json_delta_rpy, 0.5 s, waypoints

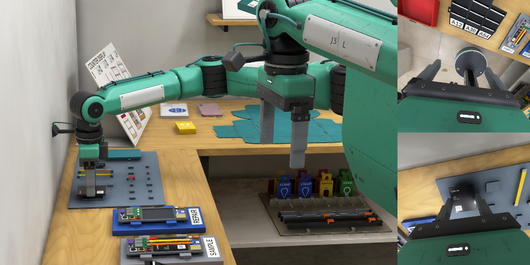R 671 -460 35, 0 0 -100, -16 -99 0, 57. L 449 202 333, 0 0 -100, 0 -100 0, 110. Camera 845 1102 649, -27 -92 -29, -96 28 1

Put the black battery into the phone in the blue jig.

{"right": {"position": {"x": -46.9, "y": 66.0, "z": 30.9}, "rotation": {"roll": 0.0, "pitch": -0.1, "yaw": -0.1}, "grip": 0.49}, "left": {"position": {"x": 0.2, "y": 0.9, "z": -0.2}, "rotation": {"roll": -0.1, "pitch": -0.1, "yaw": 0.0}}}
